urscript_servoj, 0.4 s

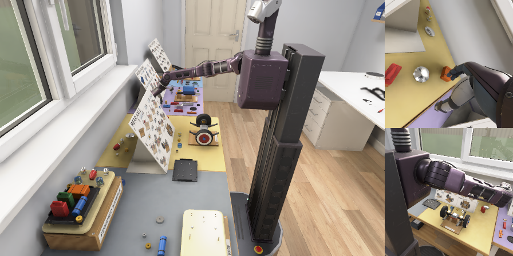R joints 55 52 -61 57 82 -46 -35, 589 -384 103, 2 -19 -98, 88 48 -8, 64, tips 12 1 105, 20 78 106, 5 78 105, -8 34 55, -18 33 49. Torso joints 698. Base. Camera 289 981 734, 3 -86 -50, -100 -6 3
servoj([0.9590, 0.8989, -1.0708, 0.9964, 1.4268, -0.8004, -0.6087])
rq_move(53)
set_thumb([0.012, 0.001, 0.105])
set_index([0.020, 0.078, 0.106])
set_middle([0.005, 0.078, 0.105])
set_ring([-0.008, 0.034, 0.055])
set_little([-0.018, 0.033, 0.049])
set_torso([0.698])
set_base([0.000, 0.000, 0.0000])

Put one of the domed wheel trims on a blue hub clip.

servoj([0.9186, 0.7581, -0.9739, 0.7393, 1.6252, -0.7961, -0.7933])
rq_move(54)
set_thumb([0.013, 0.002, 0.105])
set_index([0.020, 0.077, 0.106])
set_middle([0.005, 0.077, 0.105])
set_ring([-0.008, 0.034, 0.054])
